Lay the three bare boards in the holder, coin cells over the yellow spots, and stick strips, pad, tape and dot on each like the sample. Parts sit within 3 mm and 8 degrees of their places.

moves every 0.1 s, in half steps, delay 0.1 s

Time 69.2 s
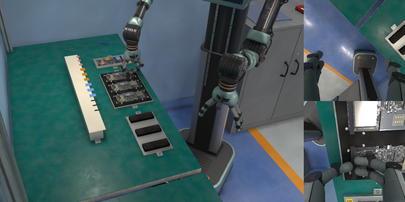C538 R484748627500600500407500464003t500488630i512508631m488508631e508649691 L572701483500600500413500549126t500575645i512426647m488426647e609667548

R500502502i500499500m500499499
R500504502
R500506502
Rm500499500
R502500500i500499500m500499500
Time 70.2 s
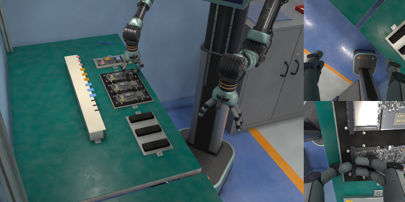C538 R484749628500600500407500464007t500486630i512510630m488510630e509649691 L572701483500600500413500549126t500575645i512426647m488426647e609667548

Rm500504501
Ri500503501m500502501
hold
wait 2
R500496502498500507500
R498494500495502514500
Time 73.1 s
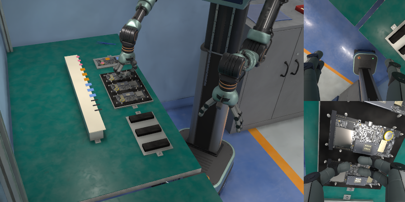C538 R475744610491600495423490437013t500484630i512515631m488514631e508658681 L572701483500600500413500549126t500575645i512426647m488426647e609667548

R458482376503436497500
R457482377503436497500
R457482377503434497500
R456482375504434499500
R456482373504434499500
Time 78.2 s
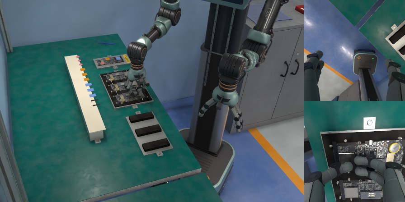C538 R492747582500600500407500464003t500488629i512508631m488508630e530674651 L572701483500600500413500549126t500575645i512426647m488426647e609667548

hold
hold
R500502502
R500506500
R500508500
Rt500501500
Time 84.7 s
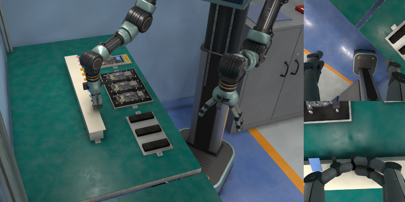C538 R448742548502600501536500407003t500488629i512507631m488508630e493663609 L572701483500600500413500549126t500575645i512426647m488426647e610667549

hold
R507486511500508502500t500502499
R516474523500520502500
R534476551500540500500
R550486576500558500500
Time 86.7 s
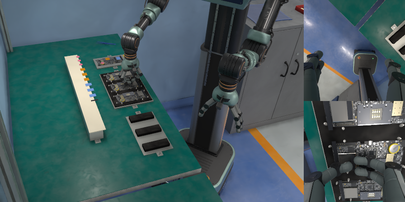C538 R483747604500600500407500464003t500488630i512507631m488508630e516665673 L572701483500600500413500549126t500575645i512426647m488426647e609667548

R500498502
hold
R502502500
R502506500
R500506500
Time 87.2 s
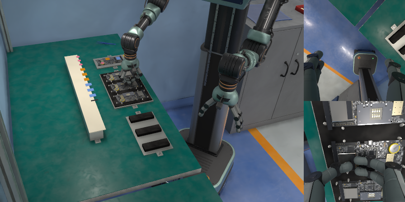C538 R483748604500600500407500464003t500488630i512507631m488508630e516665673 L572701483500600500413500549126t500575645i512426647m488426647e609667548

R500504502
Rt500501500i500499500
R502500501500502500500t500499500i500501500m500501500
Rt500497500i500503500m500502500
Rt500496500i500504500m500504500
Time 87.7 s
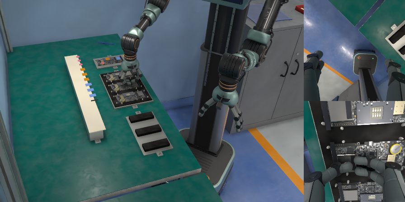C538 R483749604500600500406500465003t500488630i512507631m488508630e517665672 L572701483500600500413500549126t500575645i512426647m488426647e609667548

Rt500495500i500505500m500505500
Rt500496500
Rt500497500
Rt500498500
hold
hold
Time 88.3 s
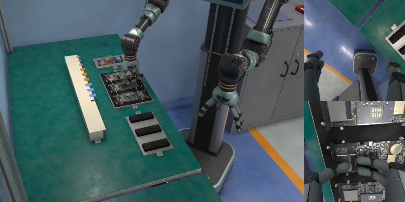C538 R483749604500600500406500465014t500482629i512513631m488513630e517665672 L572701483500600500413500549126t500575645i512426647m488426647e609667548

Rt500500501
hold
Rt500501500
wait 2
R502494501501500498500
R505490503502500493500
R513490503502500491500t500501500i500502500
R522496505502500491500t500502500m500501500
R520502505
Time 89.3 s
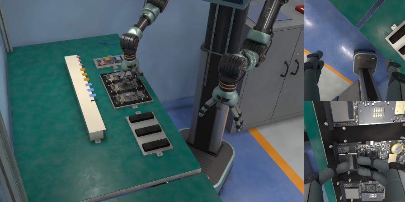C538 R484748605504600502406504465013t500483630i512513631m488513630e515665672 L572701483500600500413500549126t500575645i512426647m488426647e609667548

R511504503
R504504501
R502504500
hold
R502502501
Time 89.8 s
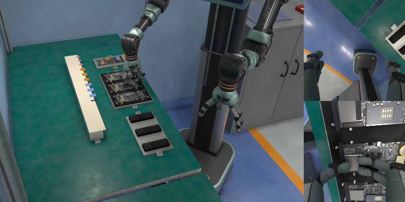C538 R487749605506600502406506465012t500485630i512514630m488514630e517666672 L572701483500600500413500549126t500575645i512426647m488426647e609667548

hold
Rm500501501
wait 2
R497488495500492500500
R488474485500480500500
R465468459498458500500
R446472440498442500500
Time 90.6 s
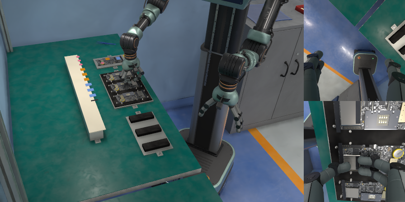C538 R485746603506600503410506456013t500485630i512514631m488515631e516666671 L572701483500600500413500549126t500575645i512426647m488426647e609667548

R434474426498430500500
R431476423496426501500
R431480423496426501500
R433480424496426501500
R433480422496426501500
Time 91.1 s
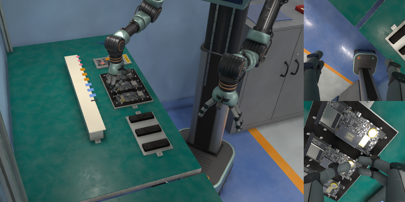C538 R468740583504600503452504412013t500485630i512515631m488515631e506670653 L572701482500600500413500549126t500575645i512426647m488426647e609667548

R431482423496426501500
R431486423496426501500
R433492424496428501500
R442500434496438501500
R454506448496448501500
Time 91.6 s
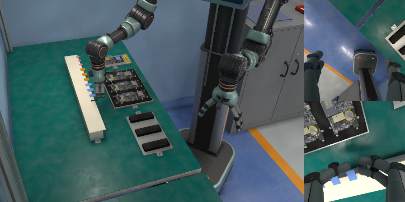C538 R450737563503600502514501401013t500485630i512515631m488515631e496668629 L572701483500600500413500549126t500575645i512426647m488426647e609667549

R471512466497464503500
R486514485499482502500
R498510499
hold
hold
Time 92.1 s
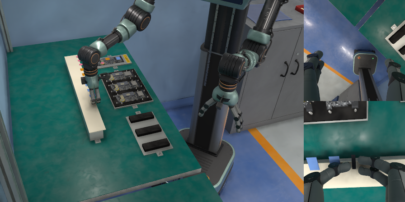C538 R444740557502600501536500407013t500485630i512515631m488515631e492665617 L572701483500600500413500549126t500575645i512426647m488426647e610667549

hold
hold
R502502501500498500500
R502506501
R502506501
R502502500t500504500i500495500m500496500
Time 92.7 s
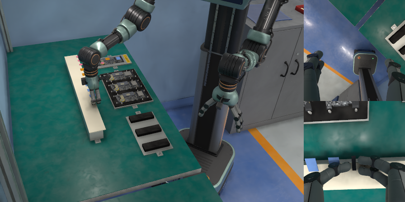C538 R445741557502600501536500407013t500485629i512515631m488514630e492665617 L572701483500600500413500549126t500575645i512426647m488426647e610667549

Rt500505500m500495500
Ri500494499
Rt500504500i500494499m500495500
Rt500498500i500495499m500496500
R502500501i500495500m500496500
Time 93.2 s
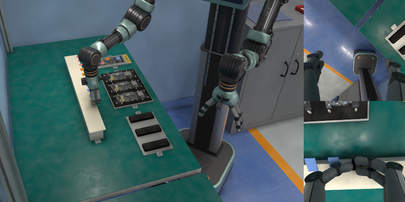C538 R444742557502600501536500407003t500489629i512509631m488509630e492665617 L572701483500600500413500549126t500575645i512426647m488426647e609667549

Rt500500499i500499499m500501500
Rt500503499i500499499m500500499
hold
Ri500498499m500499500
hold
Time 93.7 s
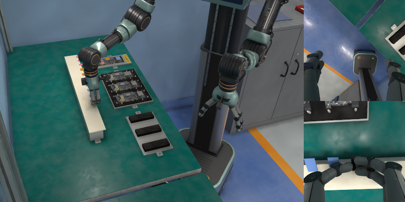C538 R444742557502600501536500407003t500488629i512508631m488508630e492665617 L572701483500600500413500549126t500575645i512426647m488426647e610667549

hold
R507486511500508500500
R513476528500518500500t500501500i500498499m500499500
R527476559500538500500
R540486591500558502500
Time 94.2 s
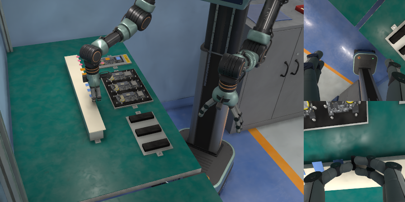C538 R446739560502600501528500404003t500488629i512508631m488508630e493666621 L572701482500600500413500549126t500575645i512426647m488426647e610667549

R551496611500570502500i500499499
R555504620500574500500
R555510618500576500500
R555512618500576500500
R554512616500576500500
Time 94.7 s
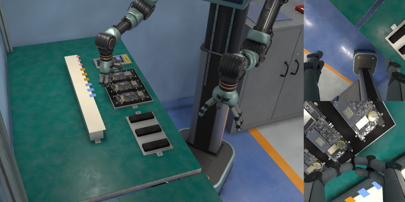C538 R458739589501600500466500406003t500488630i512508631m488508630e497667653 L572701483500600500413500549126t500575645i512426647m488426647e610667549

R552512617500576500500
R552514615500574500500
R551514611500570500500
R544514592500560500500
R536516576502550500500
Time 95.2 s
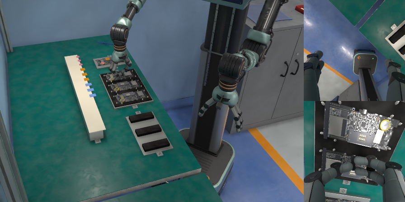C538 R471743618500600500416500445003t500488630i512508631m488508630e498652683 L572701483500600500413500549126t500575645i512426647m488426647e609667548

R522518546502532500500
R512520524500518500500
R506514509
hold
hold
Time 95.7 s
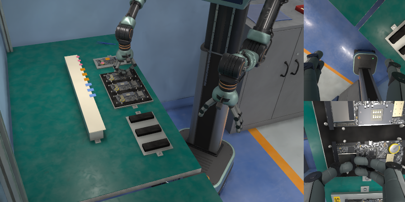C538 R475748627500600500407500464003t500488630i512508631m488508630e500647690 L572701483500600500413500549126t500575645i512426647m488426647e609667548

hold
R502502500
R502506500
R502506500
hold
R502500501t500501500i500499500
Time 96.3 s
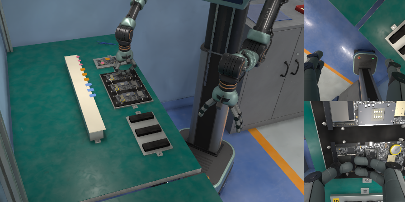C538 R475749626500600500407500463003t500488630i512508631m488508630e501648689 L572701483500600500413500549126t500575645i512426647m488426647e609667548

Rt500499500i500501500m500501500
Rt500497500i500503500m500502500
Rt500496500i500504500m500504500
Rt500495500i500505500m500505500
Ri500503500
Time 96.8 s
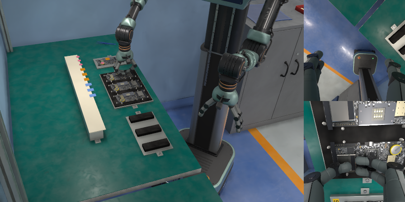C538 R475749626500600500407500463008t500486629i512510631m488510630e501648689 L572701483500600500413500549126t500575645i512426647m488426647e609667548

Rt500497500m500502500
hold
Rt500501500i500502500m500501500
Rt500502500
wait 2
R502494501503502497500
R506490500505502495500
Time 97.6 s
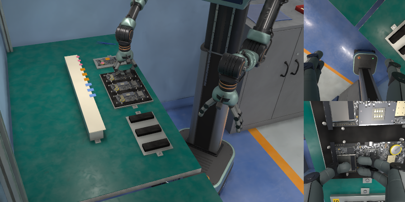C538 R475749626500600500407500463013t500484629i512514631m488514630e501648689 L572701483500600500413500549126t500575645i512426647m488426647e609667548

R517490502504500493500
R526496506502500491500
R522500507
R513504503
R506504500
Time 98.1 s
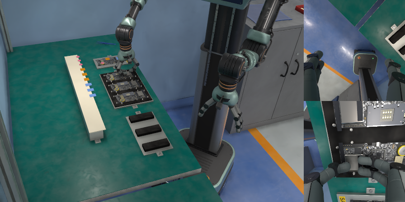C538 R479748627506600503407507464013t500484629i512514631m488514630e501648689 L572701483500600500413500549126t500575645i512426647m488426647e609667548

R502504501
hold
hold
Rm500501501
hold
hold
R502502501i500501501
hold
hold
Ri500501502m500502502
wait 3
R496490493500492500500t500494500i500509502m500509502
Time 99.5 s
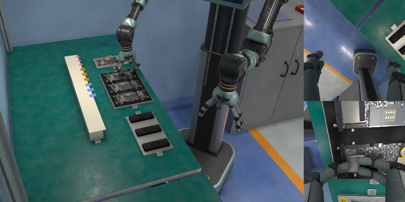C538 R479749627506600502407506464012t500484629i512514630m488514630e502649689 L572701483500600500413500549126t500575645i512426647m488426647e609667548

R489476480500480500500i500510502m500511502
R469470450498460500500i500508500m500508500
R451470422498442500500i500502499m500501499
R441474406496432501500i500499499
R437478398496426501500i500498499
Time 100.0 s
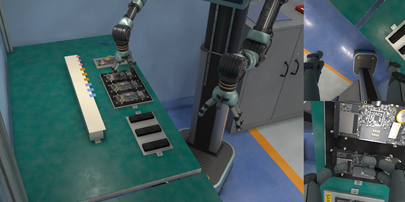C538 R473744618505600503419506442027t500479629i512523631m488523631e499653683 L572701483500600500413500549126t500575645i512426647m488426647e609667548

R438480400496426501500
R439478396496424501500
R437480398496424501500
R438482400494426501500
R440486402495428503500
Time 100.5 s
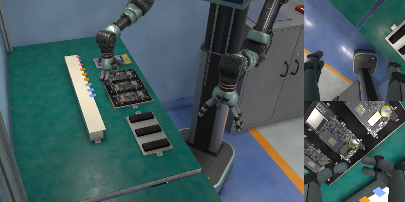C538 R457739591503600502472503404026t500478629i512521631m488521631e495665657 L572701483500600500413500549126t500575645i512426647m488426647e609667548

R443490405495430503500
R450496416497436503500
R459504436497450503500
R475514459499468502500
R489516482498482500500
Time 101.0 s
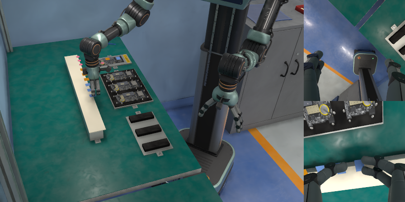C538 R443738568502600500528499404026t500478629i512521631m488521631e490666631 L572701482500600500413500549126t500575645i512426647m488426647e609667549

R499512496
hold
R502498501
hold
hold
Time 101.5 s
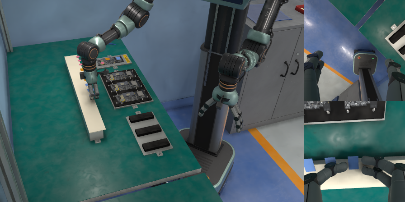C538 R441741566502600499536499407026t500478629i512521631m488521631e490665626 L572701483500600500413500549126t500575645i512426647m488426647e610667549

R500502500
R500506502
R502506501
R502502501
hold
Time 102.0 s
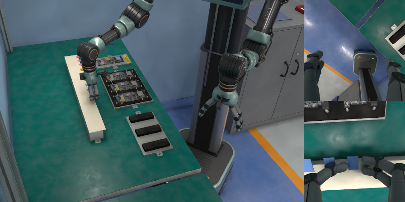C538 R441742565502600499535499407025t500478629i512521631m488521631e490665626 L572701483500600500413500549126t500575645i512426647m488426647e610667549

Rt500503500i500496500m500496500
Rt500504500i500495500m500495500
R502500501i500495500
Rt500503500i500495500m500495500
Rt500498500i500495500m500495500
R502498501i500495500m500495500
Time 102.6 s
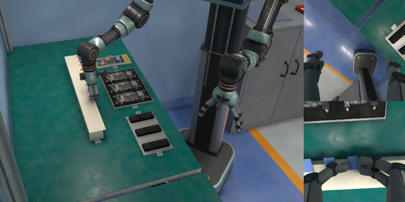C538 R441742566502600499535499407017t500481629i512516631m488516630e490665626 L572701483500600500413500549126t500575645i512426647m488426647e609667549

Ri500495500m500498500
Rt500501501i500499500m500500499
R503500503t500503499i500499498m500499499
hold
R503500503t500503500i500497499m500498500
